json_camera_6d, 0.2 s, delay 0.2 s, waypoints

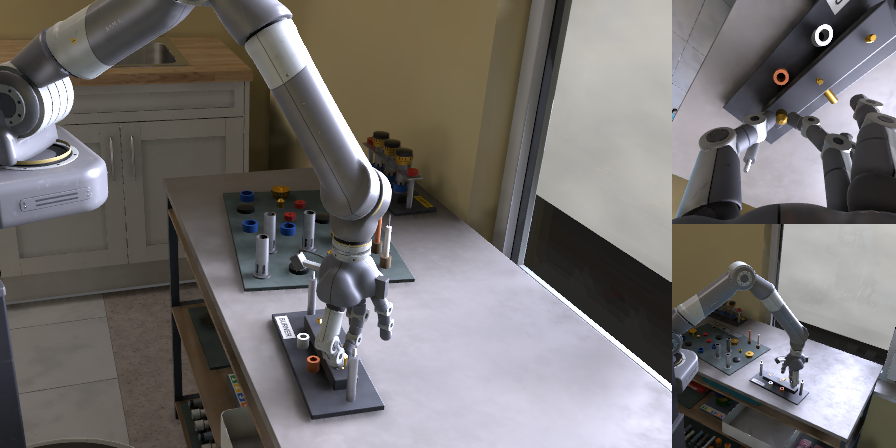R 12 205 1216, -6 91 41, 50 -33 80, 13, tips 0 -23 175, 30 95 177, 0 13 178, -30 95 176. Base. Camera 759, 6 -91 -42
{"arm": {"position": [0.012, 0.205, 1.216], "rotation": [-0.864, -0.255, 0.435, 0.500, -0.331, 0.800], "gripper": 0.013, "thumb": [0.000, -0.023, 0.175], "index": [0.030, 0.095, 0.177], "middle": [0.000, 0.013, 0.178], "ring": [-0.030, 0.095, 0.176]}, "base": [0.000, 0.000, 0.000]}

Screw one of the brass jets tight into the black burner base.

{"arm": {"position": [0.012, 0.210, 1.218], "rotation": [-0.864, -0.254, 0.435, 0.500, -0.331, 0.800], "gripper": 0.000, "thumb": [0.000, -0.017, 0.173], "index": [0.030, 0.095, 0.177], "middle": [0.000, 0.001, 0.173], "ring": [-0.030, 0.095, 0.176]}, "base": [0.001, 0.000, 0.000]}
